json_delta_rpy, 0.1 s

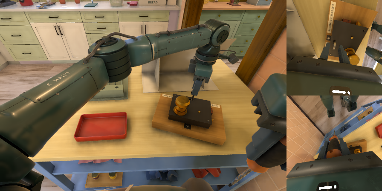R 259 -120 266, -1 -1 -100, 4 100 -1, 33. L 563 -25 132, 1 0 -100, -100 -2 -1, 29. Base. Head 19 42. Camera 108 28 470, 70 25 -67, 33 -94 0

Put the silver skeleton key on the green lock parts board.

{"right": {"grip": 0.00}, "left": {"position": {"x": 0.1, "y": -0.1, "z": -4.2}}}
